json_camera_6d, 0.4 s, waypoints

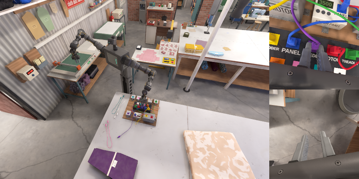R -905 -434 1883, 1 67 74, 100 -7 5, 27. L 107 241 1677, -15 96 23, -96 -19 19, 14. Base. Camera 2391, -1 -66 -75
{"right": {"position": [-0.905, -0.434, 1.883], "rotation": [-0.090, -0.741, 0.665, 0.996, -0.074, 0.053], "gripper": 0.027}, "left": {"position": [0.107, 0.241, 1.677], "rotation": [-0.224, 0.196, -0.955, -0.963, -0.193, 0.186], "gripper": 0.014}, "base": [0.000, 0.000, 0.000]}

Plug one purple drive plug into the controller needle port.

{"right": {"position": [-0.905, -0.434, 1.884], "rotation": [-0.090, -0.741, 0.666, 0.996, -0.074, 0.052], "gripper": 0.027}, "left": {"position": [0.109, 0.231, 1.673], "rotation": [-0.223, 0.196, -0.955, -0.963, -0.193, 0.186], "gripper": 0.027}, "base": [0.000, 0.000, 0.000]}
